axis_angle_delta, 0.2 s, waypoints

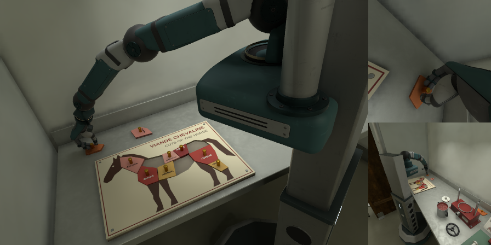R 719 246 33, 1 -32 -95, 69 69 -22, 21, tips 15 27 124, 24 63 125, 7 63 125. Base. Camera -165 519 637, 60 -56 -57, -75 -65 -14

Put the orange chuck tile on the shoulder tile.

position: 0.0 -0.2 -0.5; gripper: 1.3; thumb: 0.0 0.2 0.0; index: 0.0 -0.5 0.0; middle: 0.0 -0.5 0.0
base: 0.0 0.0 0.0
